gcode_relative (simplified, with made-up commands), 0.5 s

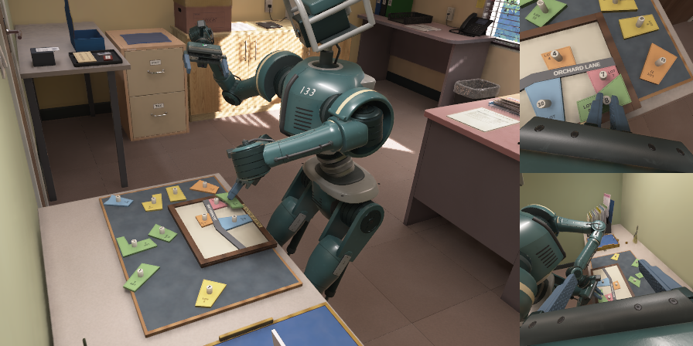R 295 -255 434, 21 91 -35, 97 -17 15, 110. L 276 -99 61, 45 -23 -86, -53 -85 -5, 13. Base. Camera 787 1065 838, -41 -78 -48, -89 45 4

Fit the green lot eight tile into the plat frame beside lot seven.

T2 G91 G1 X-0.8 Y-0.5 Z-5.7 A-0.1 B-0.7 C-0.5 S6.7
